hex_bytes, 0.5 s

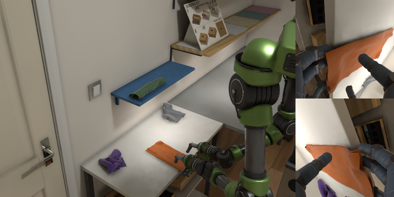R 247 1073 1235, -50 73 46, 37 66 -65, 42, tips 0 -29 145, 12 29 146, -12 30 146. L 182 1070 1153, -35 73 60, -62 -65 44, 44, tips 0 31 145, 12 -30 147, -12 -31 147. Camera 1093, 1 50 87, 100 -1 0

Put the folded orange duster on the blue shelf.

7CE81C7EF7B16D1660BD280084480C8007BC8008007BE80C7FC7CC7F0800800800B808007B47F880083A80480083A804
